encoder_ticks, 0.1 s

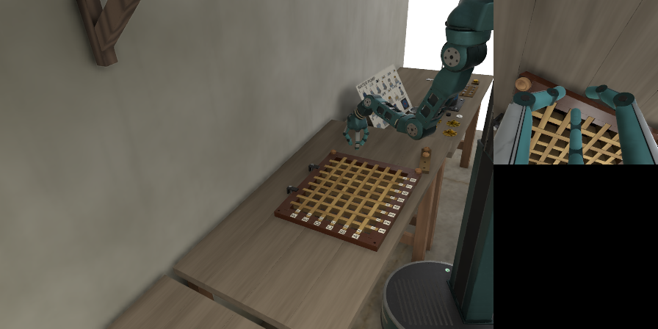R joints 56 17 85 16 -64 155, 364 -368 77, 1 -1 -100, -84 54 -1, 38, tips 0 -28 152, 24 14 153, -24 14 152. Torso joints 810. Base. Camera 584 1371 1072, 16 -84 -52, -99 -11 -12
2683,2240,3012,2236,1315,3806,38,0,-28,152,24,14,153,-24,14,152,810,0,0,2048

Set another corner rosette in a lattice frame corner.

2764,2161,3125,2253,1264,3777,39,0,-27,152,24,14,152,-24,13,152,810,0,0,2048
